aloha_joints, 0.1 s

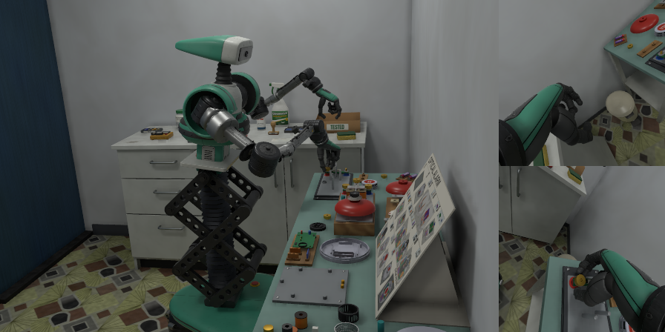R joints 63 30 -69 108 57 -64 8, 441 57 45, 0 1 -100, 45 89 0, 29, tips 12 25 124, 24 68 125, 7 70 125, -10 40 61, -22 39 54. L joints 2 65 27 127 68 -86 19, 432 363 192, 0 0 -100, -100 9 0, 25, tips 18 -21 116, 16 -77 120, 5 -44 89, -9 -40 66, -22 -39 59. Torso joints 238. Base. Camera 647 -1959 648, -25 93 -28, 97 24 -7
[0.036, 1.135, 0.475, 2.220, 1.179, -1.503, 0.328, 0.26, 0.018, -0.021, 0.116, 0.016, -0.077, 0.120, 0.005, -0.044, 0.089, -0.009, -0.040, 0.066, -0.022, -0.039, 0.059, 1.094, 0.517, -1.202, 1.893, 0.997, -1.115, 0.141, 0.30, 0.012, 0.025, 0.124, 0.024, 0.068, 0.125, 0.007, 0.070, 0.125, -0.010, 0.040, 0.061, -0.022, 0.039, 0.054, 0.238, 0.000, 0.000, 0.000]

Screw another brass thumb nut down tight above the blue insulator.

[0.036, 1.135, 0.475, 2.220, 1.179, -1.503, 0.328, 0.93, 0.016, 0.009, 0.124, 0.021, -0.103, 0.125, 0.006, -0.097, 0.125, -0.010, -0.040, 0.066, -0.021, -0.039, 0.059, 1.094, 0.517, -1.202, 1.893, 0.997, -1.115, 0.141, 0.30, 0.014, 0.024, 0.125, 0.024, 0.068, 0.125, 0.007, 0.070, 0.125, -0.010, 0.041, 0.064, -0.021, 0.040, 0.057, 0.238, 0.000, 0.000, 0.000]
